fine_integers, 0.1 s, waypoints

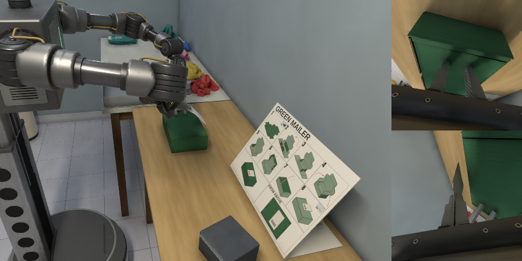R 578 -27 964, 78 30 -55, -58 1 -81, 0. L 576 89 885, 2 -47 -88, 100 0 3, 30. Base. Camera 297 -1086 1529, 25 82 -52, 96 -26 5
57775,-2704,96384,-16718,14409,-5575,18,57575,8913,88473,19492,19276,-4611,3016,0,0,0

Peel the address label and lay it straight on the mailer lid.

56278,-2016,95667,-16688,14484,-5693,33,57554,8822,88193,19523,19321,-4640,3016,-2,0,2
